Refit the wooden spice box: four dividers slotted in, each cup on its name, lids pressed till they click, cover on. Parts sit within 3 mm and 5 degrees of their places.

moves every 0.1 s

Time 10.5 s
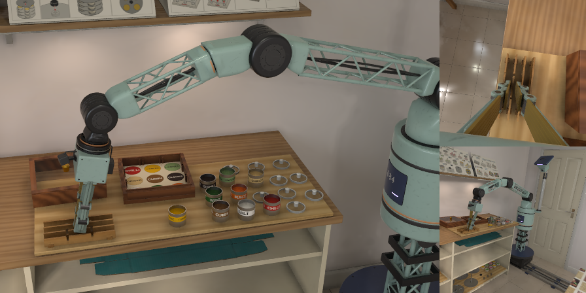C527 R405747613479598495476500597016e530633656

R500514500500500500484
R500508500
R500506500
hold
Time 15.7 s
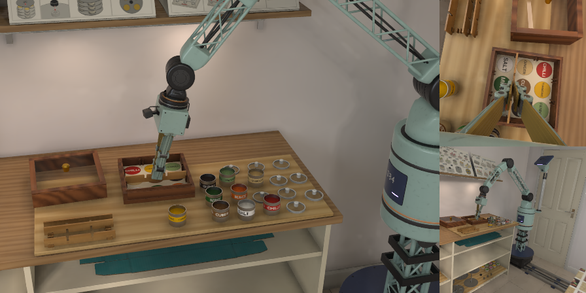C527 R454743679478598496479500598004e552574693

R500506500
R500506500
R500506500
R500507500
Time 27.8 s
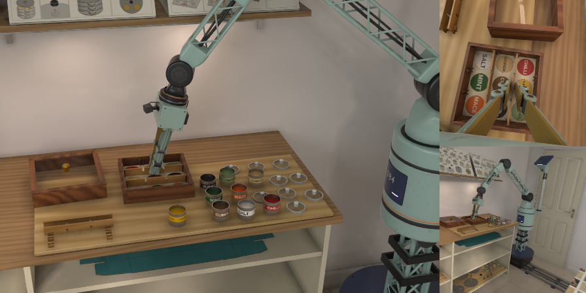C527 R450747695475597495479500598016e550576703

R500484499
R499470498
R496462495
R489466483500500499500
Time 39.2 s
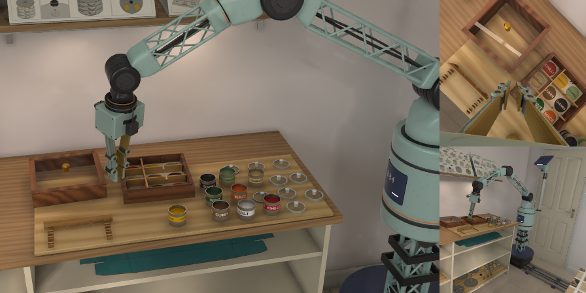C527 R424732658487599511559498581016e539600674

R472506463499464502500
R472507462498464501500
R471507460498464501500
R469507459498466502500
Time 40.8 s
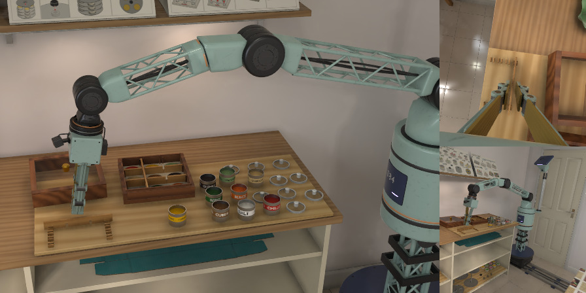C527 R401740627483598496476500597016e527636664

R500520500
R500519500
R500517500
R500514500500500500484
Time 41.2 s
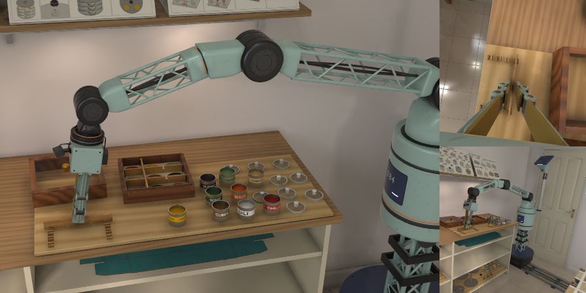C527 R401748627483598496476500597016e526640663

R500509500
hold
hold
hold
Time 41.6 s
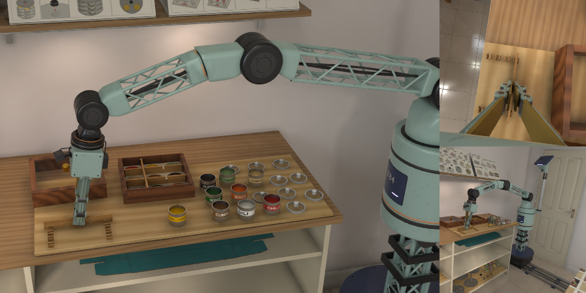C527 R401750627483598496476500597004e526641663

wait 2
R500491501
R502480502
R509466509500502500500
R516460517500505500500
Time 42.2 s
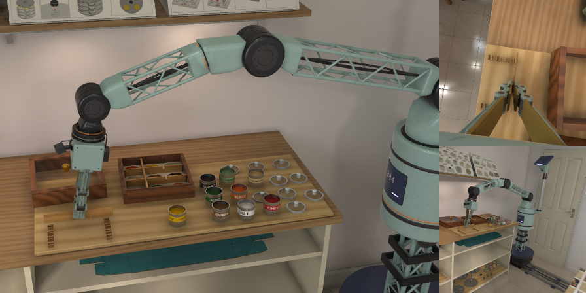C527 R402743628482598496477500597004e528633664

R525465525500513499500
R531478531500521499500
R534492534501526498500
R538495538502531498500
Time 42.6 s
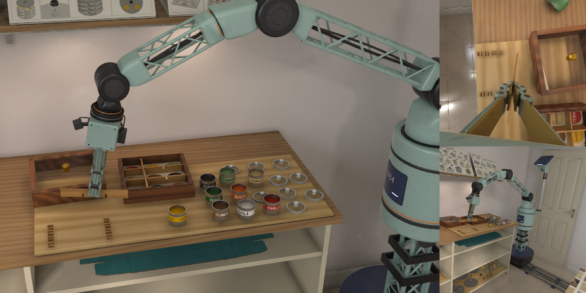C527 R412734638480598498498501600004e536606670

R540497541502536498500
R541500542502538498500
R540501541502538498500
R539501540502538498500
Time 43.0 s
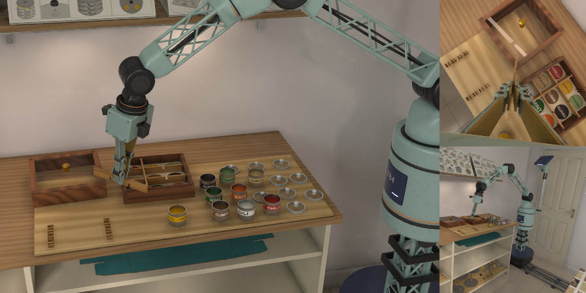C527 R431733658482598509553502585004e544590675

R540500541502538498500
R543500544502537498500
R544501546502535498500
R541503543502529498500
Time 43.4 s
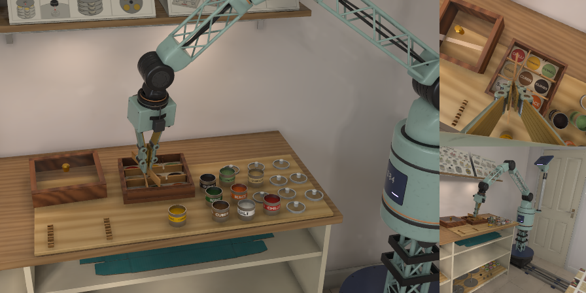C527 R448733676488598517588503547004e550579681

R535505537501524497500
R525507526501517497500
R514508515502511497500
R505507506502505498500
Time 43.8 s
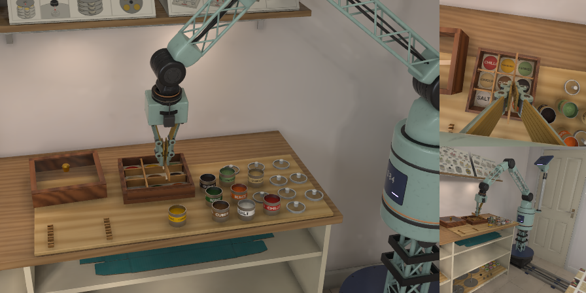C527 R459735687494598520597501522004e552575686

hold
hold
hold
hold
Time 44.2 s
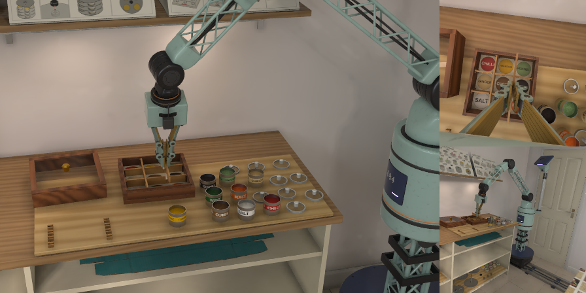C527 R459736688496598521598500521004e551577686

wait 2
R500501500
R500502500
R500504500
R500505500
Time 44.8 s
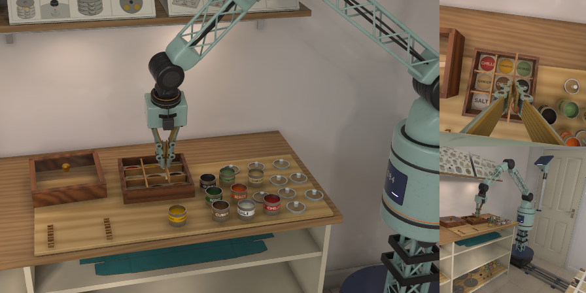C527 R459737688496598521598500521004e551577686

R500505499501500500500
R501505498
R501504498500500500500
R500504499498500500500
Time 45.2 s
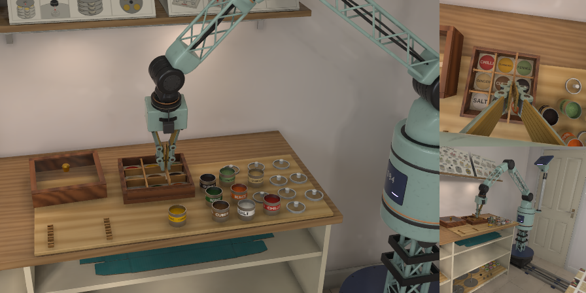C527 R459739687496597522598500521004e550578685

R500504501496500500500
R500505501496500500500
R499505501497500500500
R500505501
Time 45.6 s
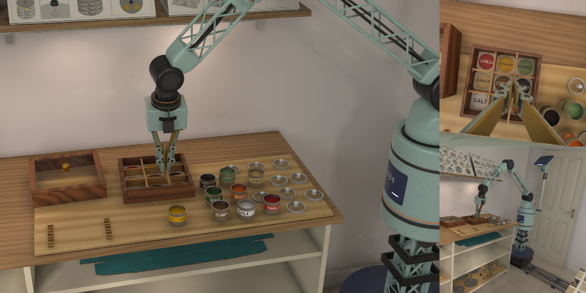C527 R459741687496598517598501521004e550579687

R500506501
R500506501
R500506500
R500506500
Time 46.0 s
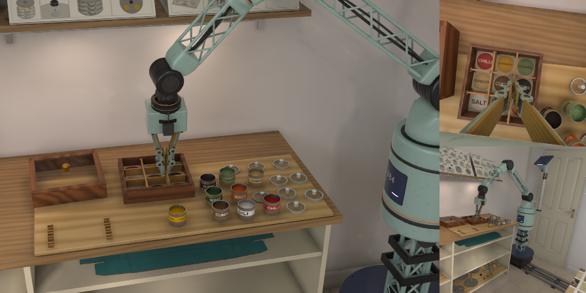C527 R459743688496598517598500521004e549580688

R500505500
R500506500
R500505500
R500505500
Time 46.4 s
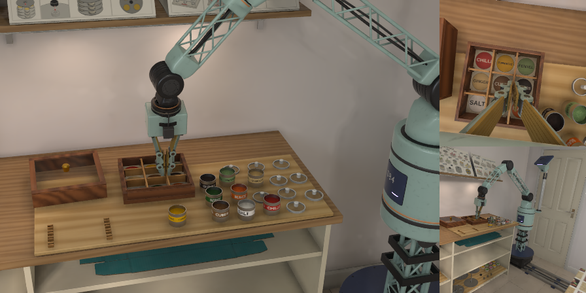C527 R459746688496598517598500521004e548581687

R500505500
R500506500
hold
R500503500
hold
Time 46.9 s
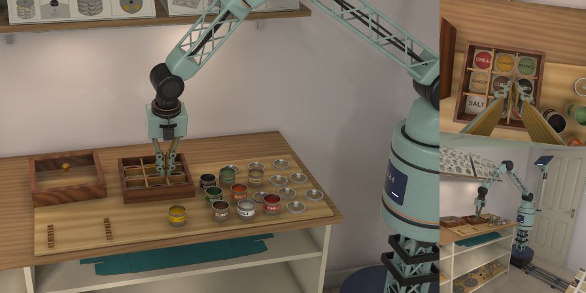C527 R459747688496598517598501521004e547582687

hold
R500500500
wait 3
R500500500500500500510
hold
hold
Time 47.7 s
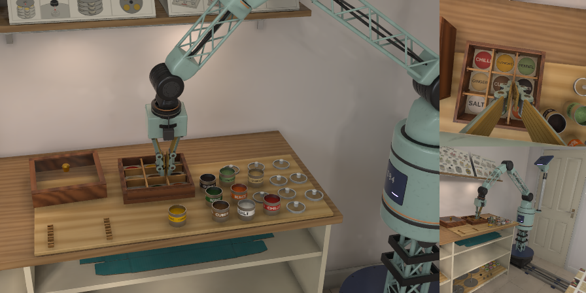C527 R459747688496598517598501521011e547582687

hold
hold
hold
R500493500
R500484500
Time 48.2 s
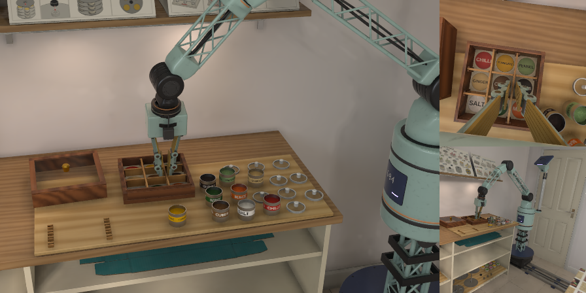C527 R459745688496598517598501521016e547582687

R502469499
R506460495500499499540
R519465485499492498540
R532479474497484497540
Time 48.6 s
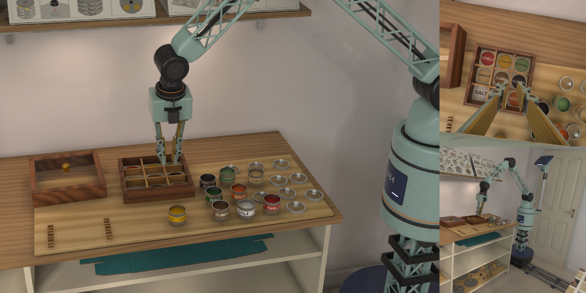C527 R465731684495599515596500528031e555572687

R542493465495475496540
R548499460494469495528
R551502459493466494500
R550503459493467494500
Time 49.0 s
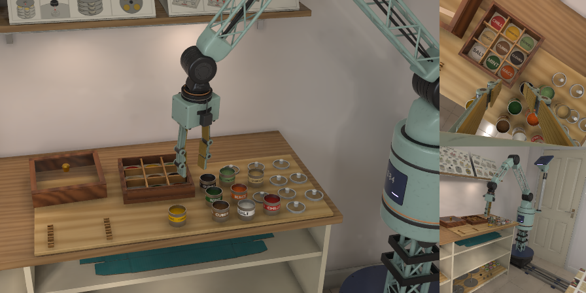C527 R484731668495600506574499567065e566562682

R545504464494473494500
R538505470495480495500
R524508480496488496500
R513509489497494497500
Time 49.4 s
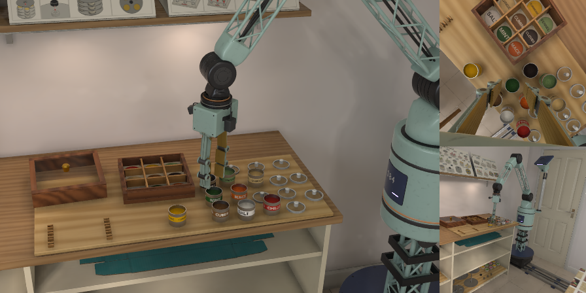C527 R498733657498600501555500584065e572557678

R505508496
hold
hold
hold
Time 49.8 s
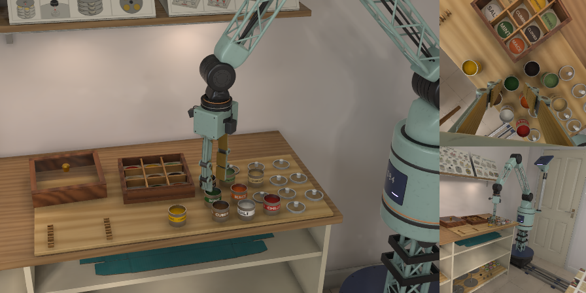C527 R498734657499600500554500584065e571558678

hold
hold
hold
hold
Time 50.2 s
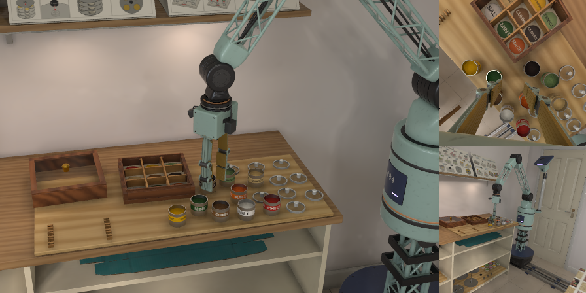C527 R499734657500600500554500584065e571558678

hold
hold
hold
R494500493
R486500486
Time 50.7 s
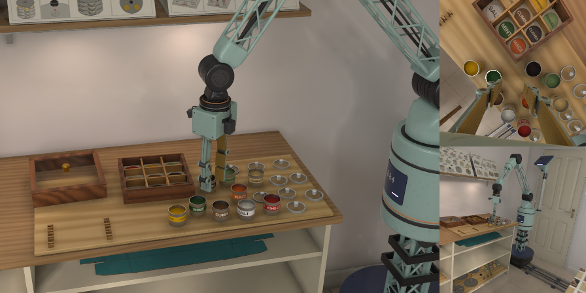C527 R497734655500600500554501584065e570559677

R477501476
R473501472
R477501475
R485500483
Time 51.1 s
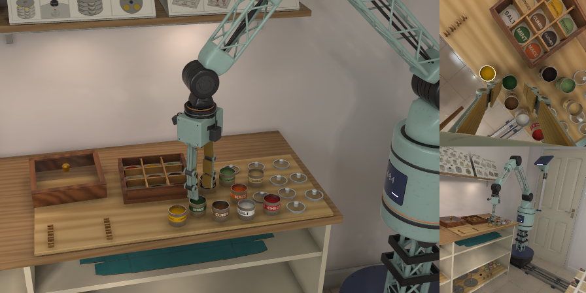C527 R488734645501600501554499584065e566565671

R493500493
hold
hold
hold
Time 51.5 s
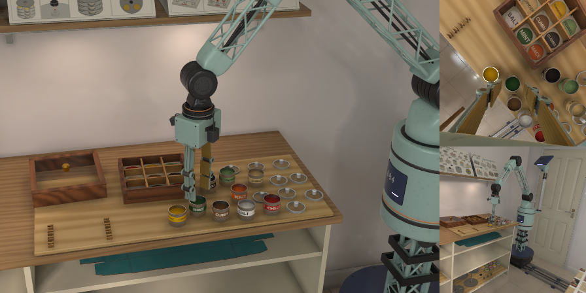C527 R486734644500600500554500584065e565566670

hold
R500508500
R500517500
R499521500
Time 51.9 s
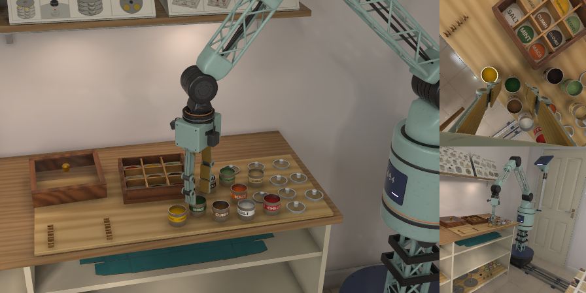C527 R487738644500600500554500584065e564567670

R500517500500500500475
R500510500
hold
R500500500
